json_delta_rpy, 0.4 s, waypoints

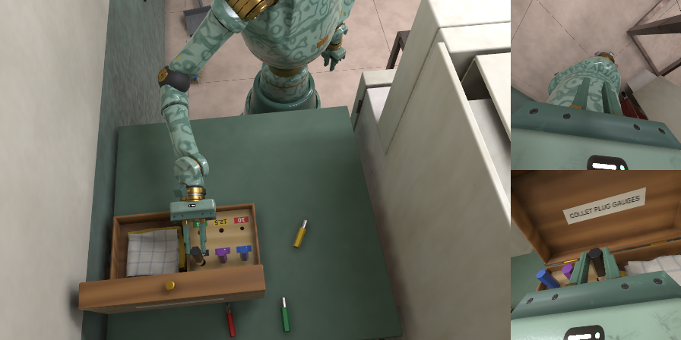R 346 -766 972, 71 -66 -25, -68 -73 0, 26. L 39 256 566, -1 0 -100, 99 -16 -1, 24. Base. Camera 751 -957 2086, -35 36 -87, 74 67 -2

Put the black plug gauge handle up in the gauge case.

{"right": {"position": {"x": 3.0, "y": 2.7, "z": -6.0}, "grip": 0.00}, "left": {"position": {"x": 0.1, "y": 0.1, "z": 0.3}, "rotation": {"roll": 0.1, "pitch": -0.7, "yaw": 0.0}}, "base": {"forward": 0.4, "left": -0.3, "turn_left": 0.0}}
